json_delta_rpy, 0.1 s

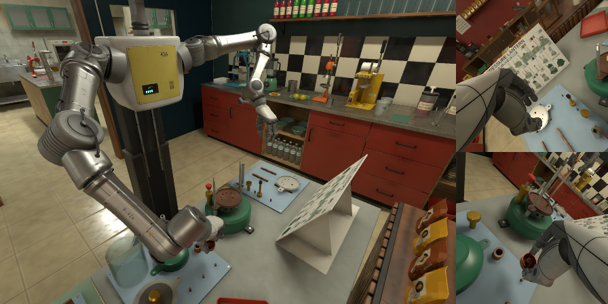R 616 -193 90, -1 0 -100, -25 97 0, 15, tips 15 29 134, 17 73 135, 7 48 68, -11 47 60. L 494 292 271, -1 -1 -100, -98 18 1, 33, tips 15 -26 134, 26 -75 135, 7 -75 135, -11 -44 71. Base. Camera 980 -506 700, -59 65 -48, 74 67 0

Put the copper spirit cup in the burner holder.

{"right": {"position": {"x": 0.6, "y": -2.2, "z": -16.0}, "grip": 0.00}}
